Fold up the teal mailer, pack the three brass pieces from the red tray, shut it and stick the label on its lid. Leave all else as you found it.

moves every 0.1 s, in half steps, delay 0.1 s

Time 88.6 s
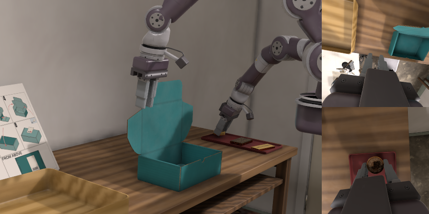C510 R567617761466591522553499584048e614520701 L489558575487599509560500580020e552460561

R502458451495512504500
R502458443493512504500
R499462434492514502500
R500468425492514500500
R501474406491512498500
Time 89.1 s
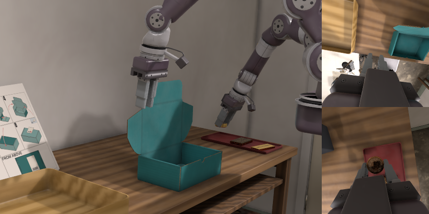C510 R566607750465591522562505579048e611501697 L489558575487599509560500580020e552460561

R502478389490510495500
R502480370491508490500
R500482354492504488500
R497486344493498485500
R494490341495492485500
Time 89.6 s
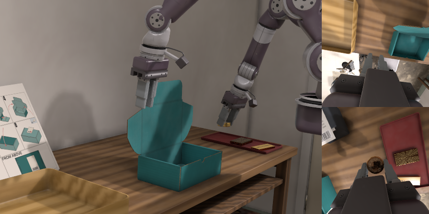C510 R565600717473594519570506571048e604484683 L489558575487599509560500580020e552460561

R486490343498488486500
R478492350501486489500
R463496365504486493500
R449498380505488496500
R432502391506490500500
